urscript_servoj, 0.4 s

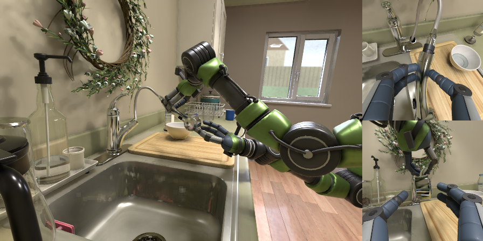R joints -21 11 106 48 -19 35, 702 -15 325, 95 -9 31, -10 -99 1, 58, tips 0 -38 145, 12 37 146, -12 36 147. L joints -12 61 70 44 -90 84, 827 -30 387, 68 -22 -70, -31 -95 0, 20, tips 0 19 145, 12 -17 146, -12 -18 146. Torso joints 496. Camera 538 607 468, 36 -91 -18, -93 -37 4
servoj([-0.3728, 0.1860, 1.8501, 0.8369, -0.3321, 0.6044]) # right
rq_move(139) # right
set_thumb([0.000, -0.038, 0.145]) # right
set_index([0.012, 0.037, 0.146]) # right
set_middle([-0.012, 0.036, 0.147]) # right
servoj([-0.2155, 1.0606, 1.2275, 0.7668, -1.5629, 1.4648]) # left
rq_move(214) # left
set_thumb([0.000, 0.019, 0.145]) # left
set_index([0.012, -0.017, 0.146]) # left
set_middle([-0.012, -0.018, 0.146]) # left
set_torso([0.496])

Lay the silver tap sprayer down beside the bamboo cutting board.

servoj([-0.3516, 0.2522, 1.7858, 0.8713, -0.3390, 0.5781]) # right
rq_move(137) # right
set_index([0.012, 0.037, 0.147]) # right
set_middle([-0.012, 0.037, 0.147]) # right
servoj([-0.2159, 1.0608, 1.2297, 0.7653, -1.5637, 1.4692]) # left
rq_move(244) # left
set_thumb([0.000, -0.010, 0.130]) # left
set_index([0.012, 0.007, 0.135]) # left
set_middle([-0.012, 0.011, 0.131]) # left
